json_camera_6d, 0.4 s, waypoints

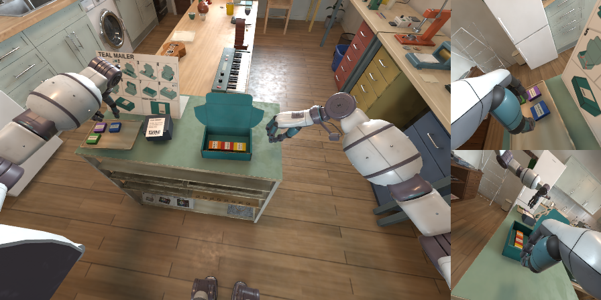R 200 -47 733, -25 50 83, -93 -35 -8, 0, tips 21 50 153, 30 65 154, 6 63 154. L -552 -163 840, 1 57 82, 100 -8 4, 52, tips 22 -22 153, 30 -94 154, 5 -94 155. Base. Head 8 55. Camera 1504, 0 -57 -82
{"right": {"position": [0.200, -0.047, 0.733], "rotation": [-0.250, 0.793, -0.556, -0.935, -0.347, -0.075], "gripper": 0.000, "thumb": [0.021, 0.050, 0.153], "index": [0.030, 0.065, 0.154], "middle": [0.006, 0.063, 0.154]}, "left": {"position": [-0.552, -0.163, 0.840], "rotation": [-0.086, -0.815, 0.573, 0.996, -0.077, 0.040], "gripper": 0.052, "thumb": [0.022, -0.022, 0.153], "index": [0.030, -0.094, 0.154], "middle": [0.005, -0.094, 0.155]}, "base": [0.000, 0.000, 0.000], "head": [0.141, 0.961]}

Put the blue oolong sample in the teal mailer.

{"right": {"position": [0.200, -0.047, 0.733], "rotation": [-0.250, 0.793, -0.556, -0.935, -0.347, -0.076], "gripper": 0.000, "thumb": [0.022, 0.052, 0.153], "index": [0.030, 0.063, 0.154], "middle": [0.006, 0.063, 0.154]}, "left": {"position": [-0.571, -0.146, 0.878], "rotation": [-0.120, -0.815, 0.567, 0.993, -0.097, 0.070], "gripper": 0.052, "thumb": [0.022, -0.022, 0.153], "index": [0.030, -0.094, 0.154], "middle": [0.005, -0.094, 0.154]}, "base": [0.000, 0.000, 0.000], "head": [0.140, 0.959]}
